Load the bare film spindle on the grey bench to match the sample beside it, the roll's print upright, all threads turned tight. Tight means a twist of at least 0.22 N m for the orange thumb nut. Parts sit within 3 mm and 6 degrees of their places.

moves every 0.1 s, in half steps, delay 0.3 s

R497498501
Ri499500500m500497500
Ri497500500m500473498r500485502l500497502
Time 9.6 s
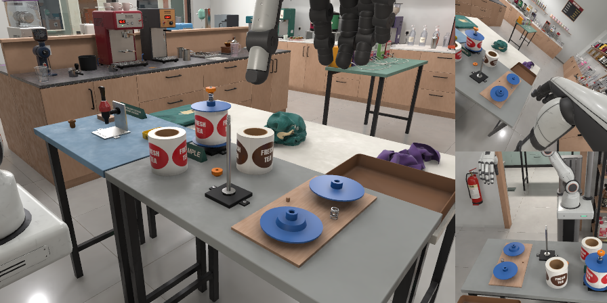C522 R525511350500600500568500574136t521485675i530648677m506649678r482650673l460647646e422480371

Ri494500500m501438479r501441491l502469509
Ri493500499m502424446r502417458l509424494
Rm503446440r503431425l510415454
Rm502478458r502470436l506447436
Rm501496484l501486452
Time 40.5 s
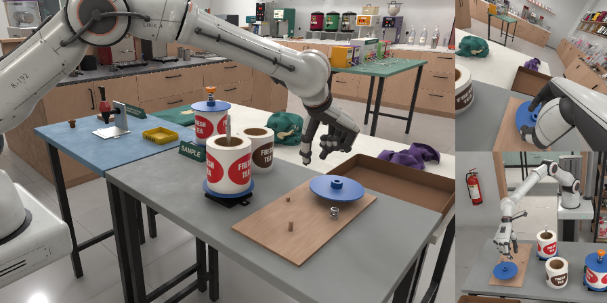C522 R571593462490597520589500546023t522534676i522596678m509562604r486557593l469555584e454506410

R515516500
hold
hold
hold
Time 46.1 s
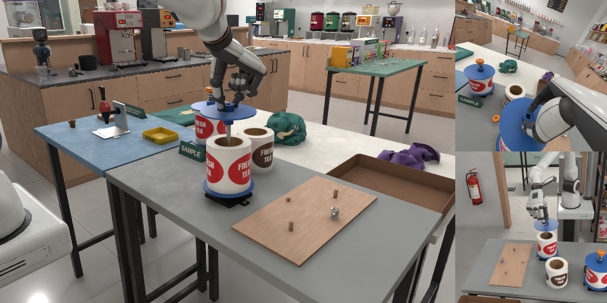C522 R506557467486596524579497561010t522545676i522589678m510564589r486561580l469560572e397468399

R498558499
R498546499
R498532499
R498524499
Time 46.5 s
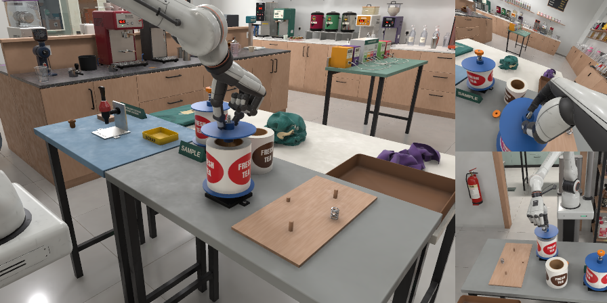C522 R506570467486596523579497561010t522545676i522589678m510564589r486561580l469560572e402469400

R498512499
hold
hold
R498498499
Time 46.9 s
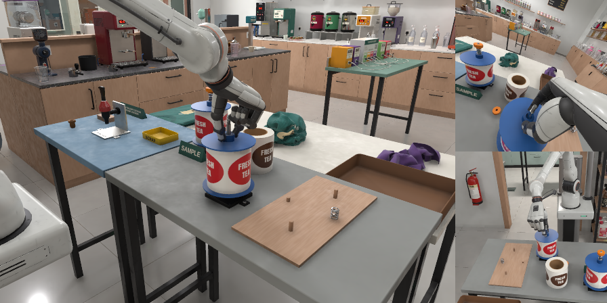C522 R506575467486596524579497561010t522545676i522589678m510564589r486561580l469560572e404470401

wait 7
R498500499500496500500t502516496i503483495
R498502499500494500500t501505499i501495499
R498502499500494500500t500499500i500501500r501500500l499500500
R498502499500494500500t500499500i500501500
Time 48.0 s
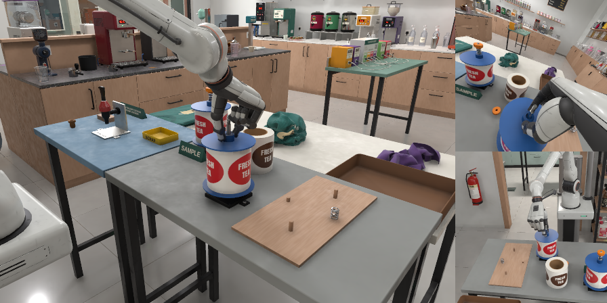C522 R506575467486596523579497562011t522545676i522589678m510564589r486561580l469560572e404470401

R498502499500492500500t500498500i500502500
R501498498500494500500t500498500i500502500r499500500l501500500
R502482494500496500500t499495500i500504500
R505462489i500502500
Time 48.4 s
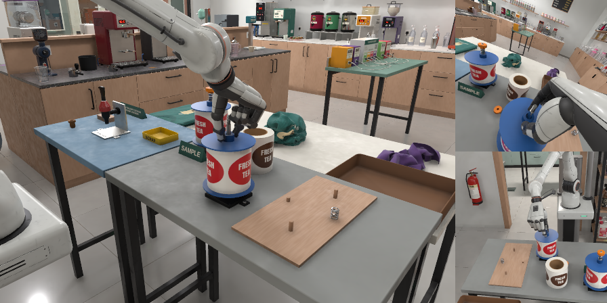C522 R506575467485596523576497565014t523543676i522592678m510564589r487561580l468560572e405470401

R510458487t499497500m500498507r500498505l501498505
R518470483i500501500m500499508l500499505
R542484476500502500500t500499500m500499506r500496506l501498504
R566498466m500497506r500498507l502497505
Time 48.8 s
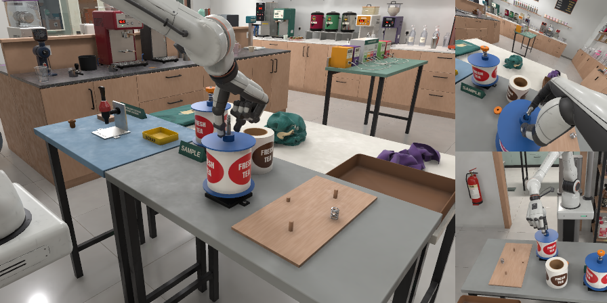C522 R507569466484596522574497567019t522538676i522595678m510564591r486560581l468559574e404470401

R583514460499502502500m499498506r500499506l502497505
R591526457m499499505r500501505l501498504
R593536458498502499500t499499500m500500503r500500503l500500503
R590542459499504497500m500501503r500500503
